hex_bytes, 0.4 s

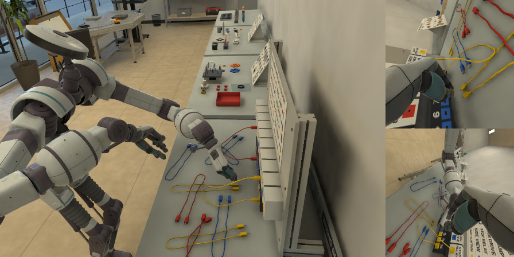R -164 689 1009, 65 76 -5, 14 -6 99, 9, tips 21 37 154, 23 79 155, 9 54 92. L 130 909 1100, 64 77 0, -7 6 100, 0, tips 21 -50 153, 25 -64 155, 9 -54 87. Base. Camera 1830, -3 50 86, 100 6 0

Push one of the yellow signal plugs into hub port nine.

800800800800800800EDC8008008008008008008008008008FF7D387088E80488AECD7F28F28337E17088248007FA833800800800
